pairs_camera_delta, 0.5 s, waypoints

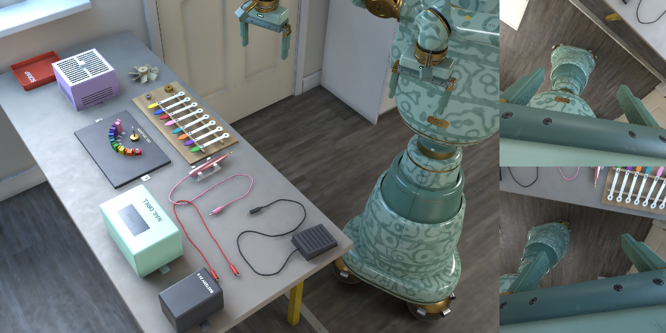R 39 -315 1439, 0 70 72, -85 -37 36, 110. L 395 -156 1282, 1 70 72, -85 -37 37, 110. Base. Camera 1188, 0 -70 -72

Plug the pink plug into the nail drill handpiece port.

R: position x=+0 y=+0 z=+0 | L: position x=+0 y=+0 z=+0 | base forward=+58 left=-30 turn_left=-0.1
